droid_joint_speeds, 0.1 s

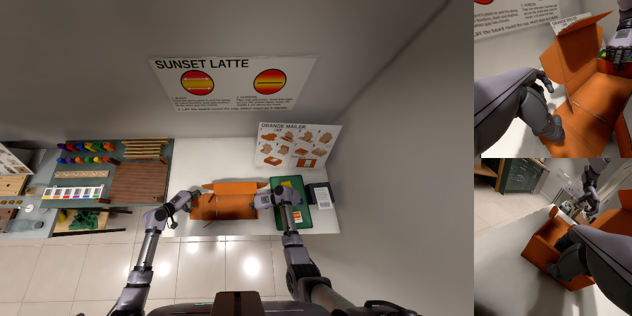R joints -5 -3 81 44 -84 -103, 289 -113 42, -3 16 -99, -9 98 17, 4, tips 15 39 122, 22 59 125, 5 58 124, -12 43 56, -28 41 51. L joints -22 15 101 64 -49 -40, 316 205 107, -2 -44 -90, -89 42 -19, 30, tips 16 -15 108, 24 -77 110, 5 -44 75, -11 -40 66, -27 -37 60. Torso joints 739. Base. Camera 216 -1 976, 36 -1 -93, -2 -100 0

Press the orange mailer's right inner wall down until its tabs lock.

[-0.02, 0.01, 0.01, 0.01, 0.00, 0.00, 0.99, 0.000, 0.000, 0.000, 0.000, 0.000, 0.000, 0.000, 0.000, 0.000, 0.000, 0.000, 0.000, 0.000, 0.000, 0.000, -0.01, -0.02, 0.00, -0.01, 0.00, -0.01, 0.68, 0.000, 0.000, 0.000, 0.000, 0.000, 0.000, 0.000, 0.000, 0.000, 0.000, 0.000, 0.000, 0.000, 0.000, 0.000, 0.000, 0.003, -0.095, 0.02]
